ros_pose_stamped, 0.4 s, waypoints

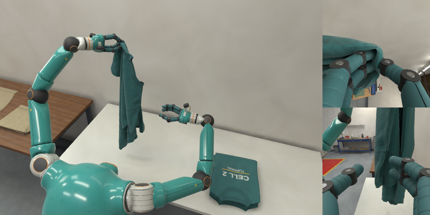R 482 -182 487, -5 100 3, 100 5 2, 40, tips 0 -29 146, 12 28 147, -12 28 147. L 525 63 823, 75 -64 -15, -6 -29 96, 0, tips 0 4 147, 12 -7 147, -12 -6 148. Base. Camera -549 -499 1319, 76 24 -60, 32 -95 2
right_pose: {position: {x: 0.4819, y: -0.1824, z: 0.4868}, orientation: {x: -0.474, y: -0.510, z: -0.499, w: 0.516}}
right_gripper: {position: 0.0402}
right_thumb: {thumb_x: 0.0000, thumb_y: -0.0292, thumb_z: 0.1456}
right_index: {index_x: 0.0115, index_y: 0.0278, index_z: 0.1465}
right_middle: {middle_x: -0.0115, middle_y: 0.0283, middle_z: 0.1468}
left_pose: {position: {x: 0.5247, y: 0.0628, z: 0.8235}, orientation: {x: 0.723, y: 0.227, z: 0.347, w: 0.553}}
left_gripper: {position: 0.0000}
left_thumb: {thumb_x: 0.0000, thumb_y: 0.0041, thumb_z: 0.1466}
left_index: {index_x: 0.0115, index_y: -0.0065, index_z: 0.1473}
left_middle: {middle_x: -0.0115, middle_y: -0.0059, middle_z: 0.1483}
base: {forward: 0.0000, left: 0.0000, turn_left: 0.000}

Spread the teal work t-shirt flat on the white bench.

right_pose: {position: {x: 0.4792, y: -0.1769, z: 0.4866}, orientation: {x: -0.459, y: -0.523, z: -0.483, w: 0.531}}
right_gripper: {position: 0.0403}
right_thumb: {thumb_x: 0.0000, thumb_y: -0.0295, thumb_z: 0.1454}
right_index: {index_x: 0.0115, index_y: 0.0285, index_z: 0.1466}
right_middle: {middle_x: -0.0115, middle_y: 0.0285, middle_z: 0.1468}
left_pose: {position: {x: 0.5165, y: 0.0594, z: 0.8224}, orientation: {x: 0.735, y: 0.162, z: 0.303, w: 0.585}}
left_thumb: {thumb_x: 0.0000, thumb_y: -0.0137, thumb_z: 0.1372}
left_index: {index_x: 0.0115, index_y: 0.0074, index_z: 0.1408}
left_middle: {middle_x: -0.0115, middle_y: 0.0102, middle_z: 0.1409}
base: {forward: 0.0000, left: -0.0002, turn_left: 0.000}
